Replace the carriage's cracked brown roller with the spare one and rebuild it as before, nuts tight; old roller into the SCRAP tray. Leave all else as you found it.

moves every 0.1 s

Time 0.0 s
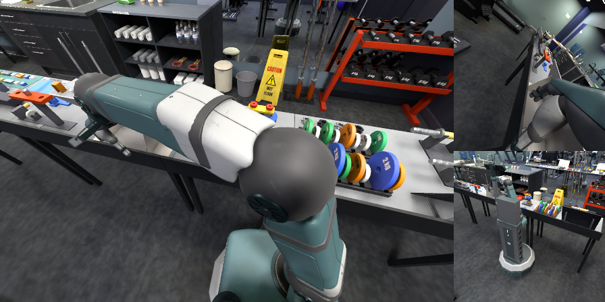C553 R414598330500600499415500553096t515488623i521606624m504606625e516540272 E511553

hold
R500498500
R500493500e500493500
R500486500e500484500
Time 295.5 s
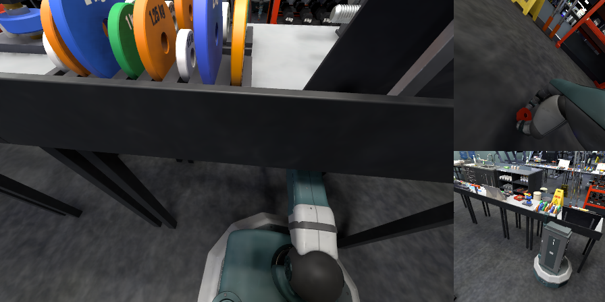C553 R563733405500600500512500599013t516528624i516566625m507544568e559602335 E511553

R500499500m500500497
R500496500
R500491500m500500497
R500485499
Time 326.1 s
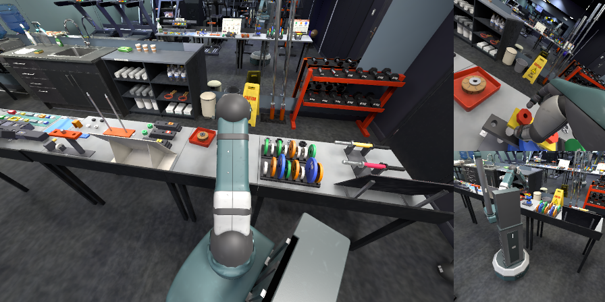C546 R500663452482598505526500597028t515517625i516576625m507544568e504563347 E448546

R500486498t500499500m500500506
R500489496499496497500m500500505
R500494494498492494500t500501500
R499498494498489492500
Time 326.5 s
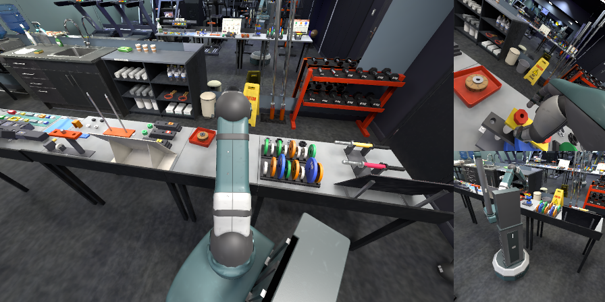C546 R500659450487599502518500598028t515517625i516576625m507544574e504561345 E448546

R499500492499488491500
R499500492499488491500
R499500493499489492500
R499504495500493495500
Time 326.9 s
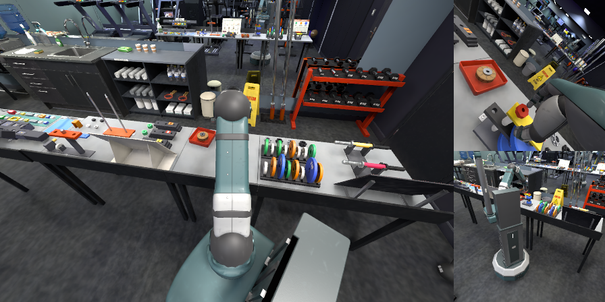C546 R500659447499600500501500600028t515517625i516576625m507544574e504559344 E448546

R499508497500497498500
hold
hold
R506503499499501500500
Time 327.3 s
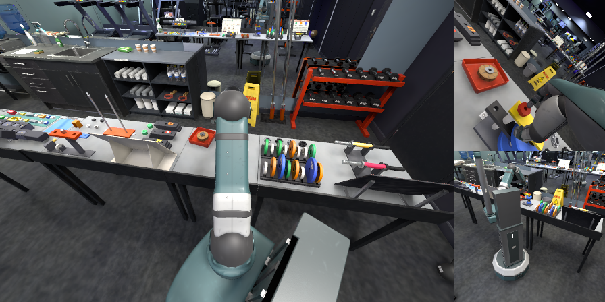C546 R500661447500600500500500600028t515517625i516576625m507544574e503560344 E448546

R511504497499502500500i499500500
R510504490
R505504484
R497504483499500500500
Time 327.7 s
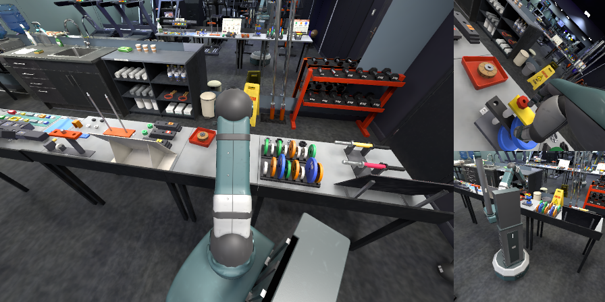C546 R502661443500600501501499600030t515517625i514580625m507544574e504557342 E448546

R490504487499499500500i500496500
R486504496499498500500
R485504505498498500500i502494501
R489504513498498500500
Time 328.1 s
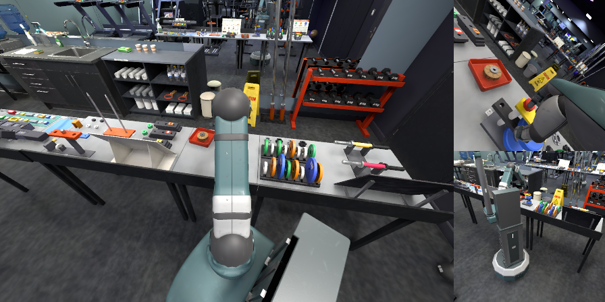C546 R497661442500600501499499600028t515517625i514576626m507544574e503557341 E448546

R496504518i502497500
R504504516499501500500
R511504512499502500500
R515504503499503500500i500506501
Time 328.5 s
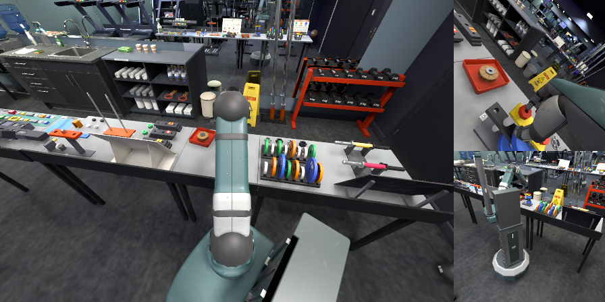C546 R500661448500600500500500600025t515517625i516570625m507544574e503560345 E448546

R516504494499503500500i499508501
R511504486i499507501
R505504481i498505501
R497504482499500500500
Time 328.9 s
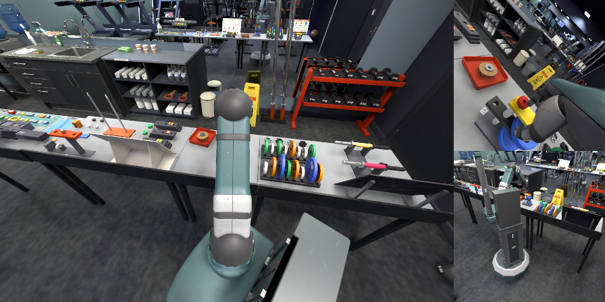C546 R502661442500600501501499600031t515517625i515583626m507544574e504557342 E448546

R491504487499499500500
R486504496498498500500i501493500
R485504505498498500500i502491499
R489504514i502492499
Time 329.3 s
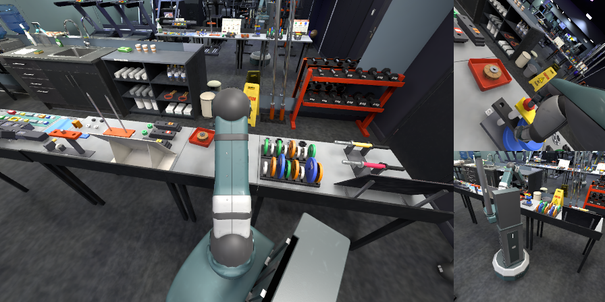C546 R498661442500600501499499600029t515517625i513578625m507544574e503557341 E448546

R495504518i503493499
R502504516
R509503511499502500500
R514503503500503500500i500506502
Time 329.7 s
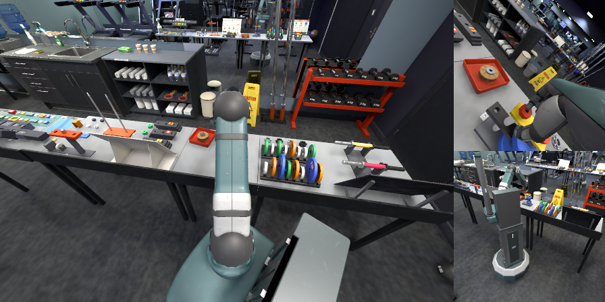C546 R500661448500600500500500600024t515517625i517568624m507544574e503560345 E448546

R516503495500503500500i499509502
R510503486i499509502
R504504482i498508501
R497504483499500500500i498504501
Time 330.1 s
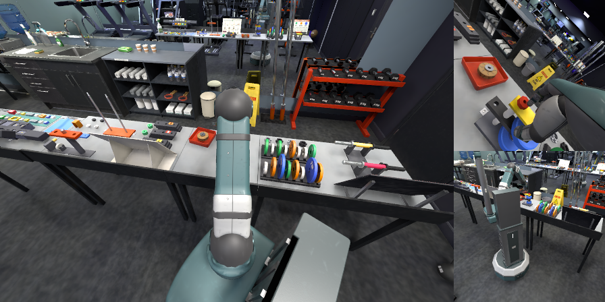C546 R502661442500600502502498600031t515518625i515583626m507544574e504557342 E448546

R491504487498499500500i499498500
R487504496498498500500i500494500
R485504505498497500500i501492500
R490504513i502492500
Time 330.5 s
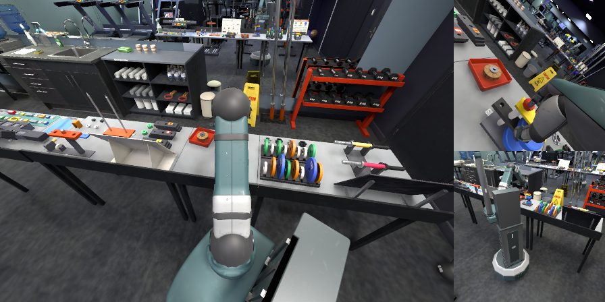C546 R498661442500600501499499600029t515517625i513579626m507544574e502557341 E448546

R495505518i502493500
R502505517499501500500i502497500
R508505512499502500500i502502500
R513504503499503500500i501507501
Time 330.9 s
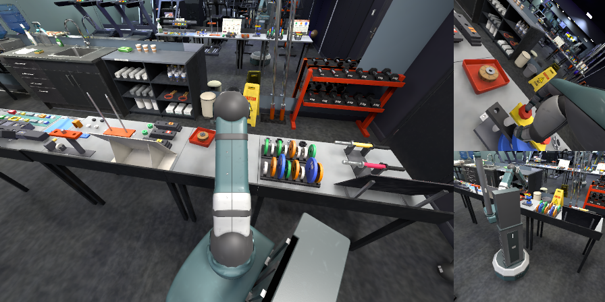C546 R500661448500600501500499600023t515517625i517567624m507544574e503561345 E448546

R516504494499503500500i499510501
R512504486i499510501
R505504482i498509501
R498505483499500500500
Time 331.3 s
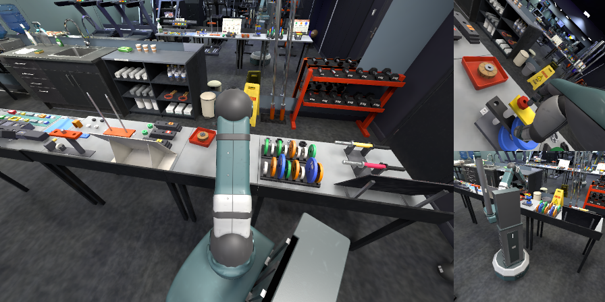C546 R502661443500600501502499600031t515518625i516584626m507544574e504558342 E448546

R492505487499499500500i498498500
R486504496498498500500i500492500
R484504505498497500500i501489500
R490504513i502490500
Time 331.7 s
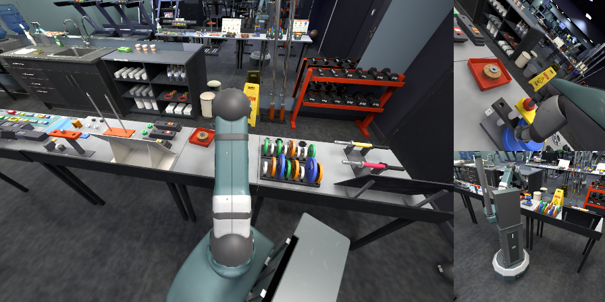C546 R498661443500600501499499600030t515517625i513580625m507544574e502557341 E448546

R495504517i503491500
R499504516498500500500i502495500
R505504512499501500500i502501501
R510504503499502500500i501505502
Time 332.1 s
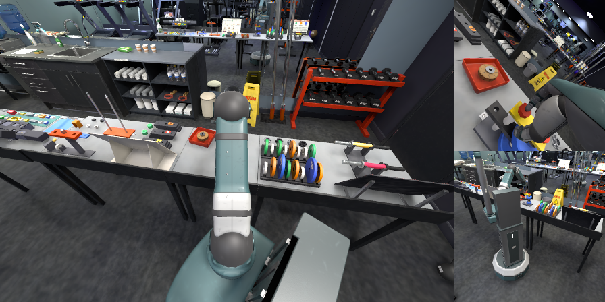C546 R500662448500600500500500600022t515517625i517566624m507544574e503561345 E448546

R513503495500503500500i500509502
R512503487i499511502
R510504482i497511501
R504505483i496507500
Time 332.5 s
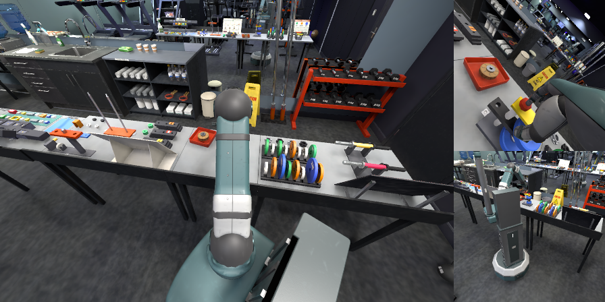C546 R501661442500600502501498600031t515518625i519583626m507544574e504558342 E448546

R498505488498500500500
R493504496498499500500i495494499
R490504504498498500500i497490499
R492503512i499488500
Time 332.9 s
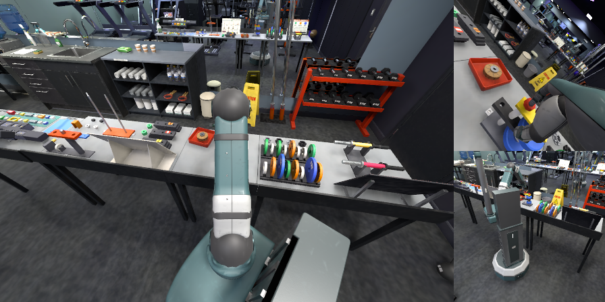C546 R498662442500600501498499600031t515517625i513582625m507544574e502557342 E448546

R496503517i501489500
R500503514499501500500i501493500
R504503508i501499500
R504502504500501500500i500504501
